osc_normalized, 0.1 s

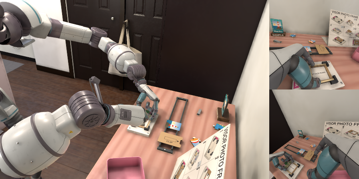R 751 -171 241, -9 66 -74, 99 13 -1, 37, tips 22 18 153, 21 97 154, 8 54 93. L 766 110 36, -9 -65 -76, -99 12 1, 29, tips 22 -24 153, 22 -92 155, 9 -55 79. Base. Camera 877 -799 776, -16 83 -54, 97 22 4

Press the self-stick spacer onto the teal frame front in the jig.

[0.000, 0.000, 0.000, 0.000, 0.000, 0.000, 0.37, 0.000, 0.000, 0.000, 0.000, 0.000, 0.000, 0.000, 0.000, 0.000, -0.002, -0.001, -0.013, 0.000, 0.000, 0.000, 0.77, 0.000, 0.000, 0.000, 0.000, 0.000, 0.000, 0.000, 0.000, 0.000, 0.000, 0.000, 0.000]
